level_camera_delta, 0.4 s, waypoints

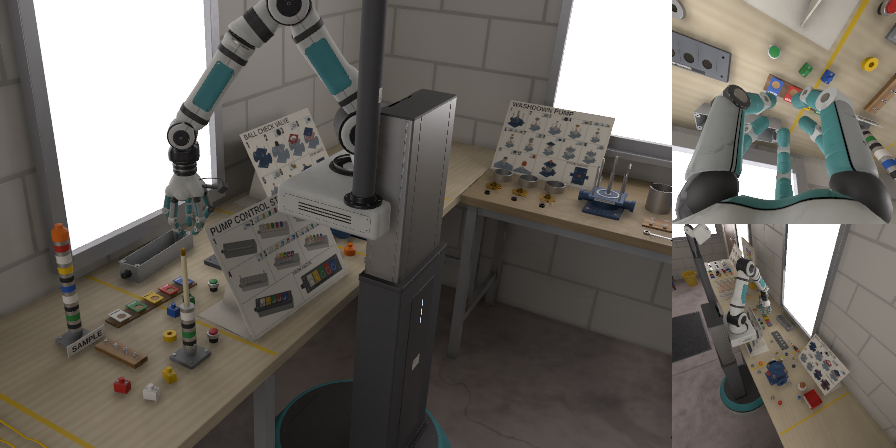R -356 763 1538, 0 100 -1, -89 -1 -45, 40, tips 0 -28 147, 27 -9 147, 16 23 147, -17 23 147, -27 -9 147. Base. Camera 1744, 2 43 90, 100 -4 0

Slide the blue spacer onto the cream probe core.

R558543628501523500501i500500501m500501500r500500500l500500500
